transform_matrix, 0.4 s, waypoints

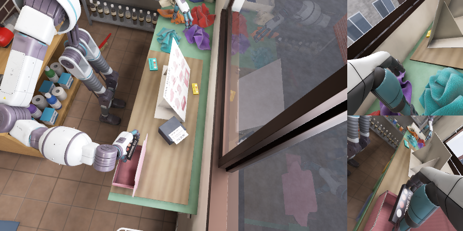R 426 -612 948, 21 -1 -98, 16 99 2, 111, tips 21 -7 154, 29 125 155, 6 124 155. L 562 359 973, 7 -5 -100, -81 58 -9, 112, tips 21 8 153, 29 -124 155, 6 -124 154. Base. Camera 588 -882 1949, 3 44 -90, 98 15 11
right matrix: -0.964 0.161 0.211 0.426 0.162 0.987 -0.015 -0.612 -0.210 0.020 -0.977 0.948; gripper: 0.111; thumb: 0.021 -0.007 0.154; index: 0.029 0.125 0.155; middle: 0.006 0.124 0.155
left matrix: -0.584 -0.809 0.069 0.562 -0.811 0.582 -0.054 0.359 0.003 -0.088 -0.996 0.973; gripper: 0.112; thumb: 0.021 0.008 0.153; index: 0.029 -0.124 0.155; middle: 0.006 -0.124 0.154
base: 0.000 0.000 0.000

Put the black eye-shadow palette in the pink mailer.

right matrix: -0.933 0.165 0.319 0.433 0.155 0.986 -0.058 -0.687 -0.325 -0.005 -0.946 0.941; gripper: 0.096; thumb: 0.022 0.004 0.156; index: 0.029 0.115 0.157; middle: 0.006 0.122 0.155
left matrix: -0.588 -0.806 0.069 0.563 -0.809 0.585 -0.053 0.358 0.002 -0.087 -0.996 0.972; index: 0.029 -0.123 0.155
